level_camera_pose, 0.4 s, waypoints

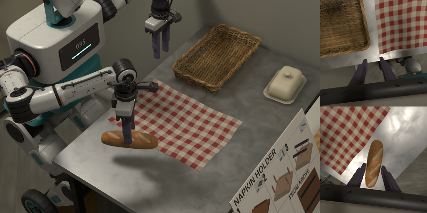R -117 1236 1168, 0 100 0, -12 0 -99, 52. L -14 1234 1590, 0 100 0, -61 0 -79, 42. Base. Camera 1355, -1 69 72, 100 1 0
R471809542500600500488500401052 L497808647500600500439500421042 B500500500

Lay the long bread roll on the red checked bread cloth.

R477808551500600500510500401062
